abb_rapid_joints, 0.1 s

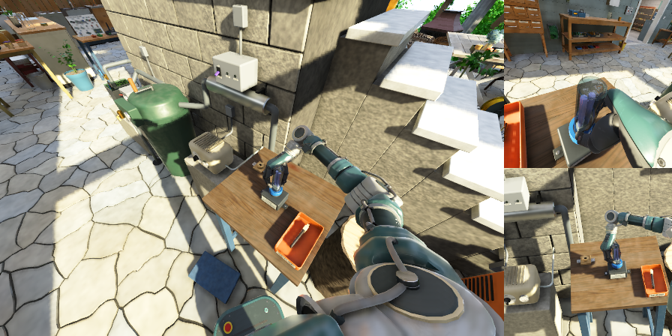R joints 43 45 -39 64 102 -96 -58, 491 -258 112, -46 15 -88, 28 96 2, 31, tips 18 22 124, 24 69 126, 6 67 125, -10 43 56, -22 42 51. Torso joints 769. Base. Camera 128 -31 688, 63 -21 -75, -32 -95 0
MoveAbsJ [43.3,45.4,-39.0,63.9,102.3,-96.0,-57.5], vmax, fine, tool0;
g_MoveTo 31.1;
Set_thumb [18.3,21.6,124.3];
Set_index [24.3,68.7,125.7];
Set_middle [5.7,66.7,124.8];
Set_ring [-9.9,42.8,55.7];
Set_little [-21.7,41.5,51.1];
Set_torso [769.1];
Set_base [0.0,0.0,0.0];

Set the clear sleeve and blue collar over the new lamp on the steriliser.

g_MoveTo 30.0;
Set_thumb [17.9,21.0,124.3];
Set_index [24.3,68.8,125.7];
Set_ring [-10.1,42.7,55.6];
Set_little [-21.2,41.1,51.5];
Set_base [-0.1,0.1,0.0];
